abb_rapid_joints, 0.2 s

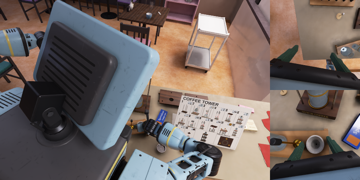R joints 74 41 -103 105 -143 38 -138, 444 -106 59, 39 42 -82, 72 -70 -1, 76. L joints -9 116 17 111 111 -77 27, 376 436 360, 0 0 -100, 0 -100 0, 110. Torso joints 506. Base. Camera -72 -247 993, 62 25 -74, 42 -91 5
T_ROB_R: MoveAbsJ [73.7,41.4,-102.8,105.2,-143.3,37.8,-138.4], vmax, fine, tool0;
T_ROB_R: g_MoveTo 75.9;
T_ROB_L: MoveAbsJ [-8.8,115.8,16.9,111.2,111.4,-77.4,27.1], vmax, fine, tool0;
T_ROB_L: g_MoveTo 110.0;
Set_torso [505.7];
Set_base [0.0,0.0,0.0];

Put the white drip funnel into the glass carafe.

T_ROB_R: MoveAbsJ [73.7,41.3,-102.8,104.9,-143.2,37.6,-138.4], vmax, fine, tool0;
Set_base [0.0,-0.2,0.0];
